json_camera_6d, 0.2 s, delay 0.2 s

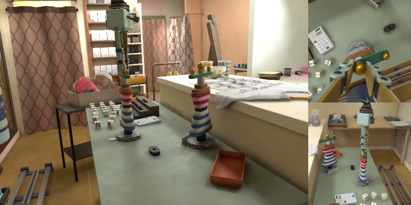R -140 -167 1101, 5 98 22, -22 22 -95, 28. Base. Camera 416, -4 -98 -22
{"arm": {"position": [-0.140, -0.167, 1.101], "rotation": [0.974, 0.004, -0.225, -0.220, 0.221, -0.950], "gripper": 0.028}, "base": [0.000, 0.000, 0.000]}

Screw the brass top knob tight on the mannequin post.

{"arm": {"position": [-0.140, -0.167, 1.101], "rotation": [0.871, 0.067, -0.486, -0.489, 0.210, -0.847], "gripper": 0.018}, "base": [0.000, 0.000, 0.000]}
